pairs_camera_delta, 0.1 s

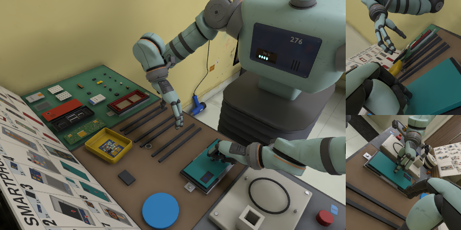R -7 1 682, -1 77 64, 52 55 -65, 81, tips 13 -11 103, 18 89 104, 3 90 105. L 120 128 638, -36 56 75, 83 56 -1, 0, tips 18 -37 67, 14 -43 106, 5 -37 62. Base. Camera 537, 1 -77 -64

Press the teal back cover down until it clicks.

R: position x=-1 y=+1 z=+0 rotation rx=+0.1 ry=+0.0 rz=+0.0 index index_x=+0 index_y=-1 index_z=+0 middle middle_x=+0 middle_y=+0 middle_z=+0 | L: position x=+1 y=+9 z=+6 rotation rx=-0.1 ry=+0.3 rz=-0.4 thumb thumb_x=+0 thumb_y=+0 thumb_z=+0 index index_x=+0 index_y=+3 index_z=-1 middle middle_x=+0 middle_y=+0 middle_z=+0 | base forward=+0 left=+0 turn_left=+0.0
